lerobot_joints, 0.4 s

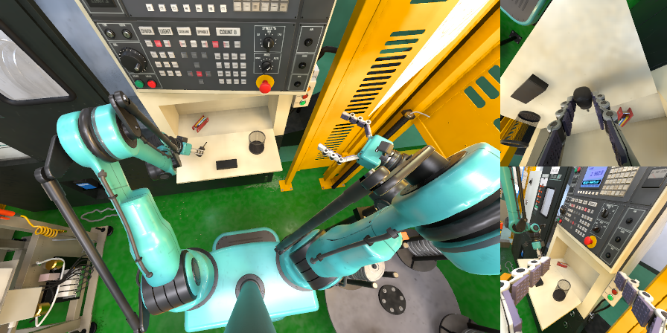R joints 63 10 148 86 105 76, 373 -302 1224, 74 67 -7, 66 -71 22, 116. L joints 11 46 162 25 74 140, 569 178 883, 34 -35 -87, 47 87 -16, 33. Torso joints 226. Camera 37 -9 1713, 45 -6 -89, -14 -99 0
{"right_j1.pos": 62.8, "right_j2.pos": 9.6, "right_j3.pos": 148.4, "right_j4.pos": 85.9, "right_j5.pos": 104.7, "right_j6.pos": 76.0, "right_grip.pos": 100, "left_j1.pos": 11.1, "left_j2.pos": 46.1, "left_j3.pos": 161.7, "left_j4.pos": 25.0, "left_j5.pos": 74.4, "left_j6.pos": 139.6, "left_grip.pos": 28, "t1.pos": 225.7}

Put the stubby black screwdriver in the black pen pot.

{"right_j1.pos": 62.8, "right_j2.pos": 9.6, "right_j3.pos": 148.4, "right_j4.pos": 85.9, "right_j5.pos": 104.7, "right_j6.pos": 76.0, "right_grip.pos": 100, "left_j1.pos": 4.7, "left_j2.pos": 39.0, "left_j3.pos": 157.0, "left_j4.pos": 17.8, "left_j5.pos": 74.1, "left_j6.pos": 133.7, "left_grip.pos": 0, "t1.pos": 225.8}
